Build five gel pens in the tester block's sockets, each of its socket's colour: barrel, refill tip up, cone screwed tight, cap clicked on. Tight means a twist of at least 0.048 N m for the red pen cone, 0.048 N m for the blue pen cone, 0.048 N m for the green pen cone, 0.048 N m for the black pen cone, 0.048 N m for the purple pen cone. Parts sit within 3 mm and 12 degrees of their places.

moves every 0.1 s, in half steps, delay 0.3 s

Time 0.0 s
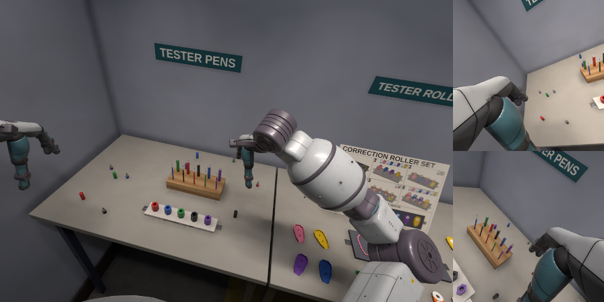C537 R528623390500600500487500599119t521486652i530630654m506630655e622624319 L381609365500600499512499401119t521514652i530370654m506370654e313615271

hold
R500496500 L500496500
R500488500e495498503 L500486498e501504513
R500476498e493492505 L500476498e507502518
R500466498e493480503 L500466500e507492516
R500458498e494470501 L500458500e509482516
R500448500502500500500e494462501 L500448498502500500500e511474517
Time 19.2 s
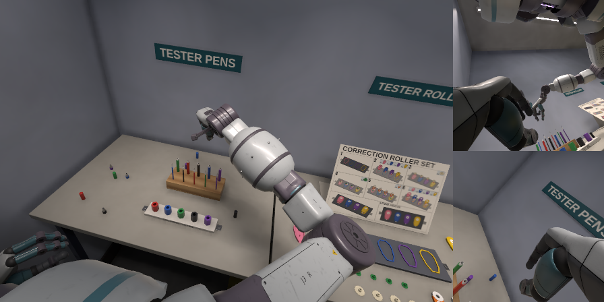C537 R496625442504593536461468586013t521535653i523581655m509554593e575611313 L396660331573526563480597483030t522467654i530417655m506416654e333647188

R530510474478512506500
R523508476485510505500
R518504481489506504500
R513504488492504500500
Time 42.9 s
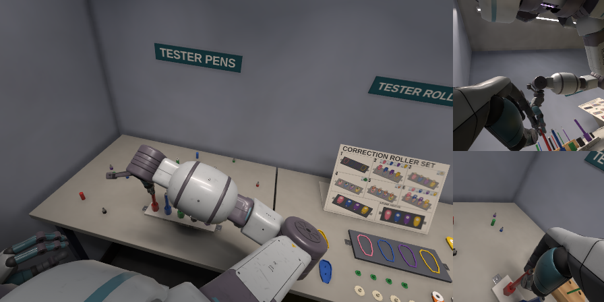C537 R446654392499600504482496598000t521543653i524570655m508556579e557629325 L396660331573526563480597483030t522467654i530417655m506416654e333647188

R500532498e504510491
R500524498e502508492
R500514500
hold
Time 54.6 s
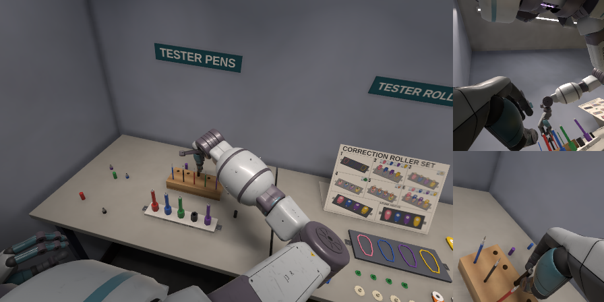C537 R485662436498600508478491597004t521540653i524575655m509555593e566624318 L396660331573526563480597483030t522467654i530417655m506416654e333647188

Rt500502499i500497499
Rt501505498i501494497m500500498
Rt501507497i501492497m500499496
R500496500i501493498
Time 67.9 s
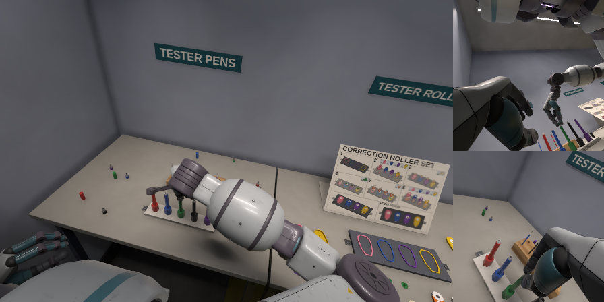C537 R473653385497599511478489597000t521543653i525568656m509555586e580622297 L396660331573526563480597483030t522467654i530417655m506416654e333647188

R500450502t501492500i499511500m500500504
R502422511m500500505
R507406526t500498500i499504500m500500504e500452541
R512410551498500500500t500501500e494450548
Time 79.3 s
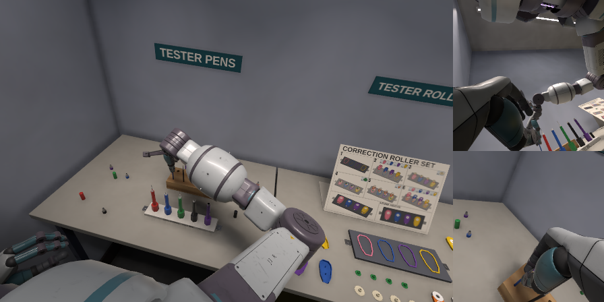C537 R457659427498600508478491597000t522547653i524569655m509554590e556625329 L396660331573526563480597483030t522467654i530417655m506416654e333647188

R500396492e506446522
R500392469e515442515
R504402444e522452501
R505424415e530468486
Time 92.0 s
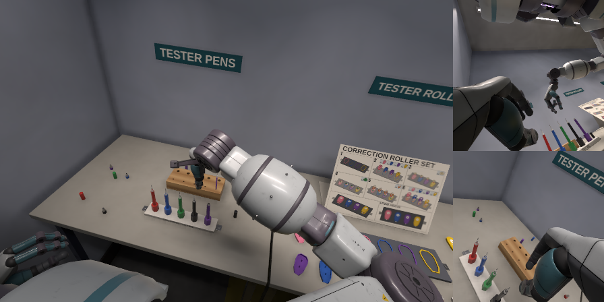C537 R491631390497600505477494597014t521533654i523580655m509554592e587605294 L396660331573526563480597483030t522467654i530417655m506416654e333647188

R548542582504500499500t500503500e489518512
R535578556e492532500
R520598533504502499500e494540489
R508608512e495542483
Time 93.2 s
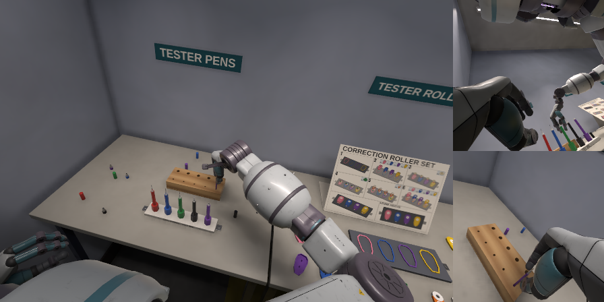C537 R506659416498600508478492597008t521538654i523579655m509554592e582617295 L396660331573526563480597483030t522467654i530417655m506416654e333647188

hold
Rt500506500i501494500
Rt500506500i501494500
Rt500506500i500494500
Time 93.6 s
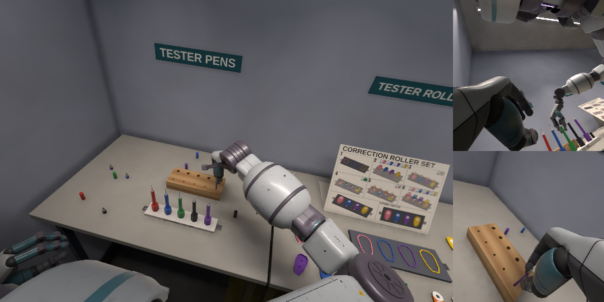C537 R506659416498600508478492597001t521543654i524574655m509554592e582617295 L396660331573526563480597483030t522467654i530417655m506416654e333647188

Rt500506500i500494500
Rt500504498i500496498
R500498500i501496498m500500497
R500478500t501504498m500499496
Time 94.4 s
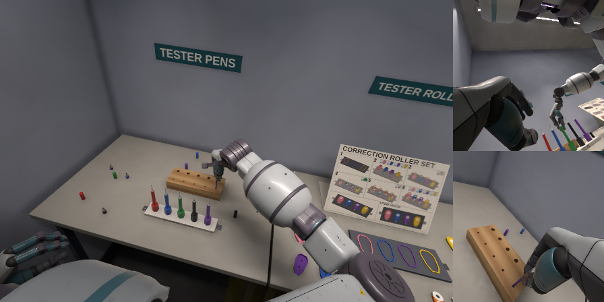C537 R506654416498600508478491597000t521547653i525569655m509554589e583616296 L396660331573526563480597483030t522467654i530417655m506416654e333647188

R491400445e520454484
R487422418
R484444399
R482458392
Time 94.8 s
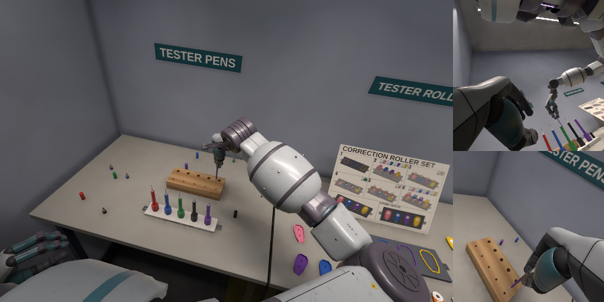C537 R505632410498600509478491597000t521547653i525570655m509554586e586606295 L396660331573526563480597483030t522467654i530417655m506416654e333647188

R481466394
R483484413e521474449
R487502436
R493524464
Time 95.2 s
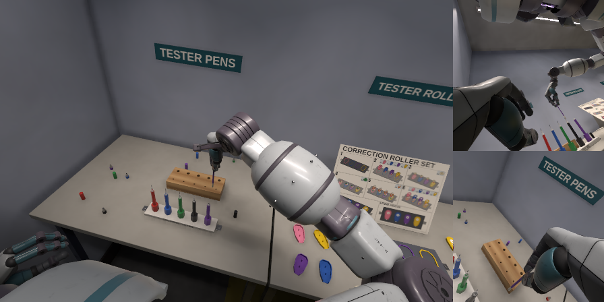C537 R501621387498600509478491597000t521547653i525570655m509554586e591600283 L396660331573526563480597483030t522467654i530417655m506416654e333647189

R499536487
R500528498
hold
hold
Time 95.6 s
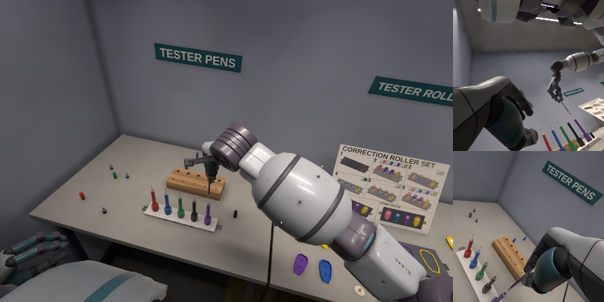C537 R499625378498600508478491597000t521547653i525570655m509554586e593599277 L396660331573526563480597483030t522467654i530417655m506416654e333647188

hold
R502504500
R504506501
R502510500
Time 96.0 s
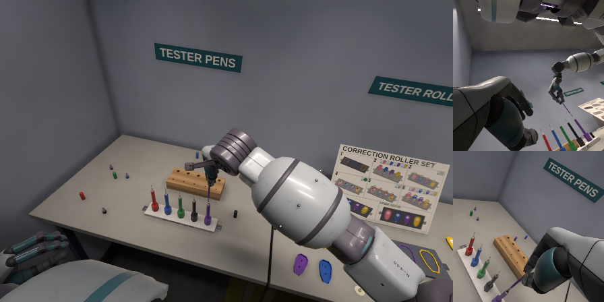C537 R499626378498600508478492597000t521547653i525570655m509554586e593599277 L396660331573526563480597483030t522467654i530417655m506416654e333647188

R500512500
R500512500
R500510500
R500506500
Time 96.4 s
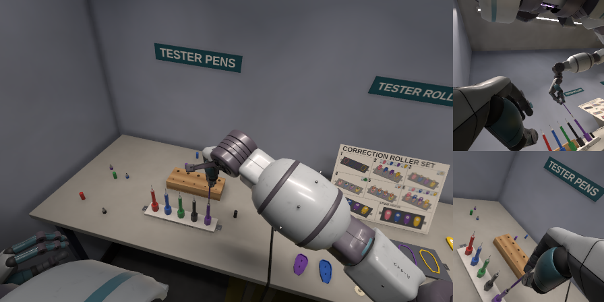C537 R500628378498600508478492597000t521547653i525570655m509554586e593600276 L396660331573526563480597483030t522467654i530417655m506416654e333647188

hold
hold
R498516500
R496536497502500498500
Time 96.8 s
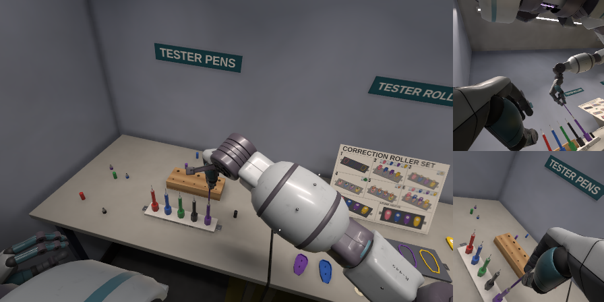C537 R500630378498600508478492597000t521547653i525570655m509554586e593600275 L396660331573526563480597483030t522467654i530417655m506416654e333647188

R498554498
R500564498
R500572498
R500572500e499518485
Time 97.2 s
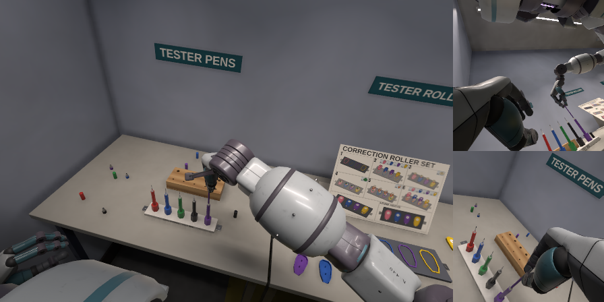C537 R499636378499600509478491597000t521547653i525570655m509554586e593603274 L396660331573526563480597483030t522467654i530417655m506416654e333647188

R500556500
R500538500
R498520500
hold
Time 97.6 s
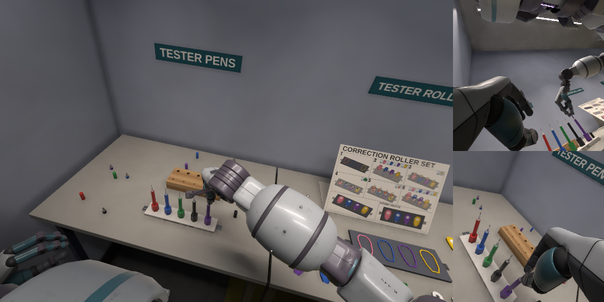C537 R500651378499600509478491597000t521547653i525570655m509554586e593607271 L396659331573526563480597483030t522467654i530417655m506416654e333647188

hold
hold
Rt501502499i500498499
Rt500499500i500499500
Ri500501500
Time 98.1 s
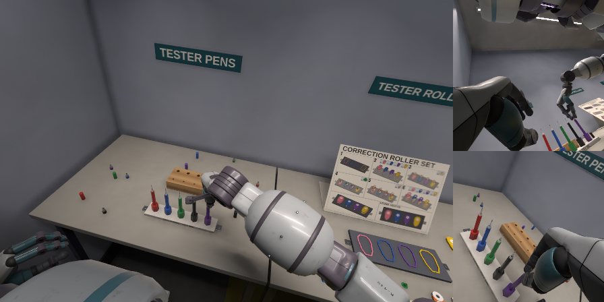C537 R499653378499600509478491597000t521547653i525570655m509554586e592608271 L396660331573526563480597483030t522467654i530417655m506416654e333647188

hold
Rt500499500i500501500
R500496500t500501500
R502474500t500497500i499503500
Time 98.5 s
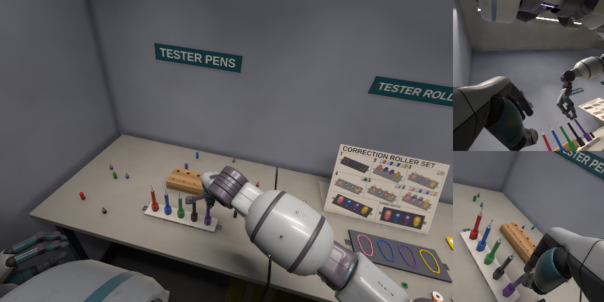C537 R499653378499600509478491597000t521546653i524571655m509554586e592608271 L396660331573526563480597483030t522467654i530417655m506416654e333647188

R503448505500504500500t500494500i499506500m500500502
R506426522500510500500t500490500i499509500m500500504
R509420543500518500500m500500503
R518444571500526500500m500500503e484500568
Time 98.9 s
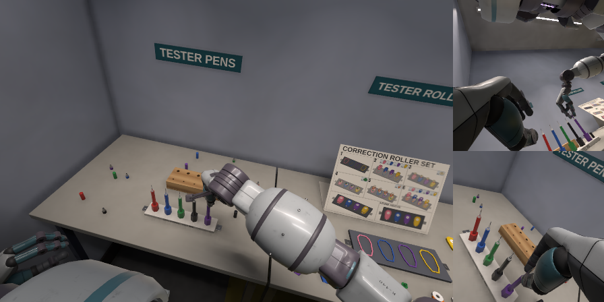C537 R500648378499600509479491597000t521543653i524574655m509554586e593607272 L396659331573526563480597483030t522467654i530417655m506416654e333647188

R525478595500530500500m500500503e475512581
R531508608498538500500e466528587
R530526612500546498500m500500502e456536593
R530530612500554498500e447536595
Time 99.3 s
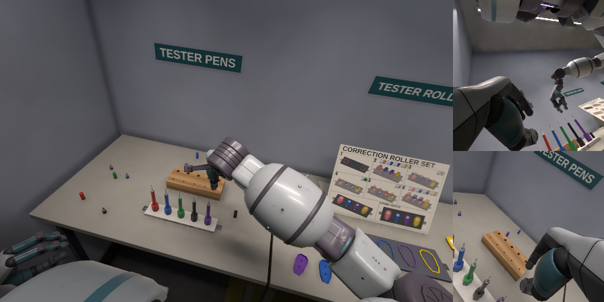C537 R504636393500600509496491599011t521536653i523580655m509554591e589607285 L396660331573526563480597483030t522467654i530417655m506416654e333647188

R530534612500560498500e438536600
R530532612503564496500e429532604
R528536612501566496500e421528604
R530534612501564496500e415520603
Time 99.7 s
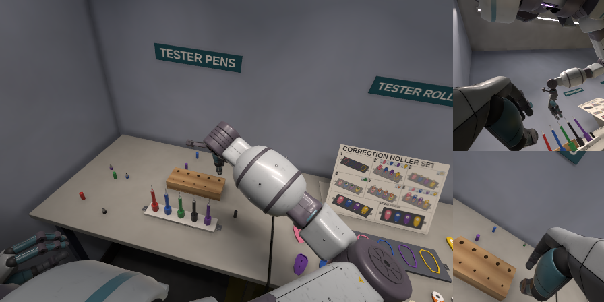C537 R511641417502600507535493593011t521536653i523581655m509554593e578614306 L396659331573526563480597483030t522467654i530417655m506416654e333647188

R530532612501562496500e410512600
R530536612501556496500e407506595
R530532612503550496500e404494590
R530534610503542496500e403488584
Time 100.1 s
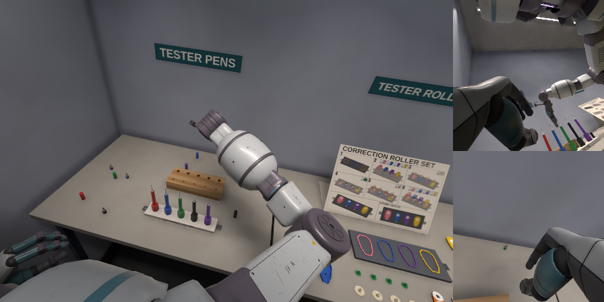C537 R518648441505600504574493567011t521536653i523581655m509554593e560618328 L396660331573526563480597483030t522467654i530417655m506416654e333647188

R530532610503534496500e400480579
R528536600503528496500e401478571
R524536583503520496500
R516544550503512496500
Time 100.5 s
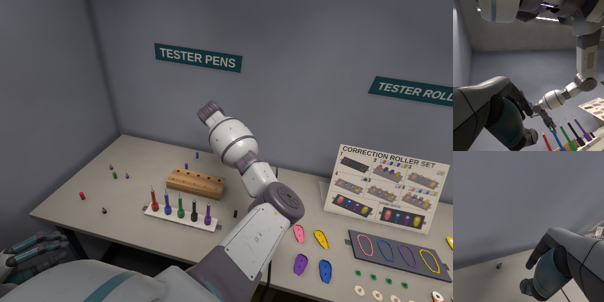C537 R524655466506600502592494540011t521536653i523581655m509554593e539615347 L396660331573526563480597483030t522467654i530417655m506416654e333647188

R508544522
R505530505
R504512501503500496500
hold
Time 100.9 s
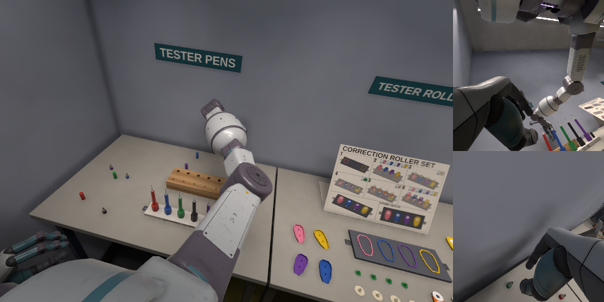C537 R527663478507600501595493530011t521536653i523581655m509554593e523613356 L396660331573526563480597483030t522467654i530417655m506416654e333647188

R500502500
R500504500
R504522501
R505546503
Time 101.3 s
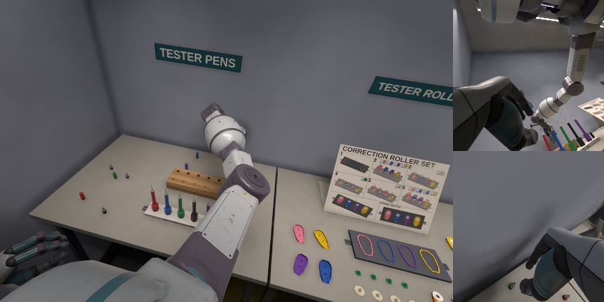C537 R528664478508600502595491529011t521536653i523581655m509554593e523614356 L396660331573526563480597483030t522467654i530417655m506416654e333647188

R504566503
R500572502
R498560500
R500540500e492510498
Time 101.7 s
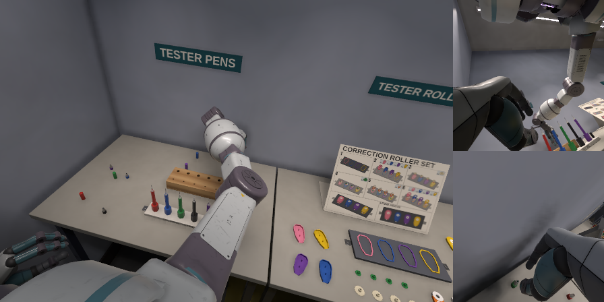C537 R529673479508600502595492529011t521536653i523581655m509554593e521617356 L396660331573526563480597483030t522467654i530417655m506416654e333647188

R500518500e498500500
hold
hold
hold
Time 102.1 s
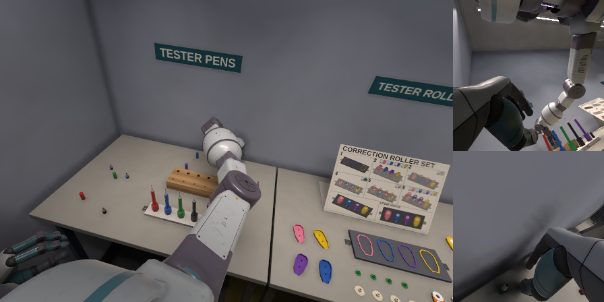C537 R529683479508600502595491529011t521536653i523581655m509554593e518620356 L396659331573526563480597483030t522467654i530417655m506416654e333647188

R500480500
R502458500
R502440500
R500436498
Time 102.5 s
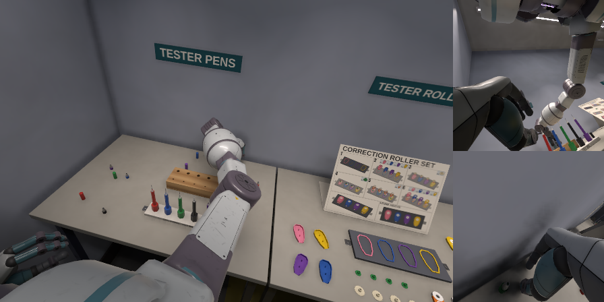C537 R528682479508600502595491529011t521536653i523581655m509554593e519620356 L396660331573526563480597483030t522467654i530417655m506416654e333647188

R500442500
R500458502
R500480502
R500494502
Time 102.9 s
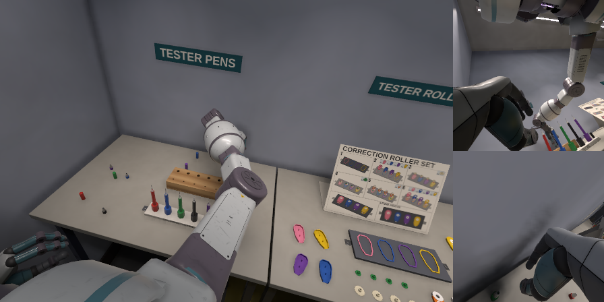C537 R529668479508600503595491529011t521536653i523581655m509554593e522615356 L396659331573526563480597483030t522467654i530417655m506416654e333647188

R500500500
hold
R500496500
R500476500
R500450500e512474502
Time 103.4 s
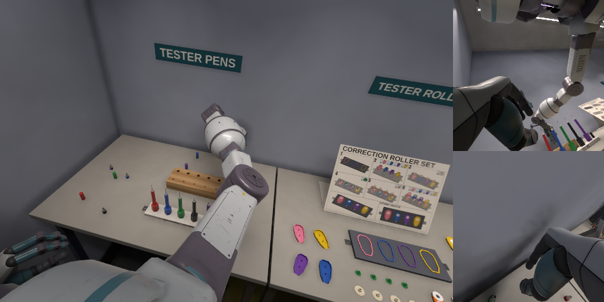C537 R529666479508600502595491529011t521536653i523581655m509554593e523614356 L396660331573526563480597483030t522467654i530417655m506416654e333647188

R500430500e513464505
R502422500e511464506
R500422500e509466506
R502420500e507462508
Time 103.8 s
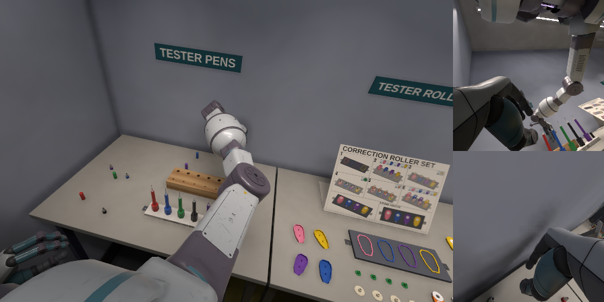C537 R529658479509600502595491529011t521536653i523581655m509554593e525610357 L396659331573526563480597483030t522467654i530417655m506416654e333647188

R500420500e505460507
R498420502
R489432506
R475442511
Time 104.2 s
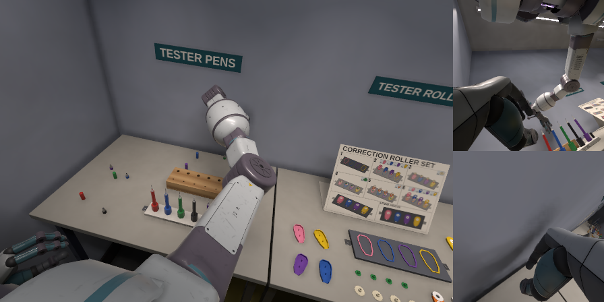C537 R529641479509600502595491529011t521536653i523581655m509554593e527602358 L396659331573526563480597483030t522467654i530417655m506416654e333647188

R453472519
R440500524
R449536518500500500500
R476558509
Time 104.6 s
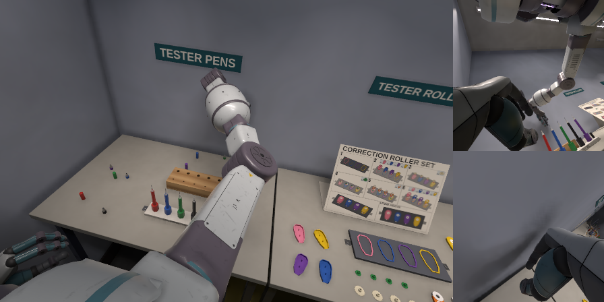C537 R525627480508600502595491529011t521536653i523581655m509554593e521595362 L396660331573526563480597483030t522467654i530417655m506416654e333647188

R495576503e493530496
R500578500
R500578500
R498582500
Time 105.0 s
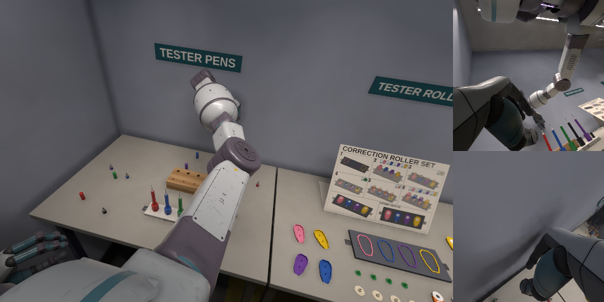C537 R516636484508600502595492529011t521536653i523581655m509554593e515599363 L396660331573526563480597483030t522467654i530417655m506416654e333647188

R500576500
R500572498
R500558498
R500540500
